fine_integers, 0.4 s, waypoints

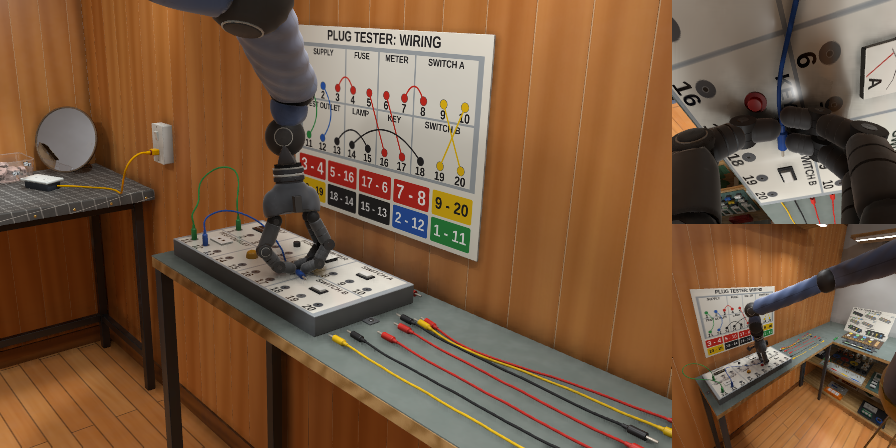R 815 2 44, 1 -19 -98, 99 -16 4, 1, tips 0 -15 159, 15 5 159, -15 13 161. Base. Camera 244 -1148 546, 47 83 -30, 87 -49 1
81512,162,4447,22777,19338,-1785,146,0,-1499,15892,1517,536,15901,-1517,1258,16059,0,0,0

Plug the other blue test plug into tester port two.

81541,151,4790,22799,19329,-1745,0,0,-1078,15691,1517,489,15869,-1517,905,15883,-1,-3,-5
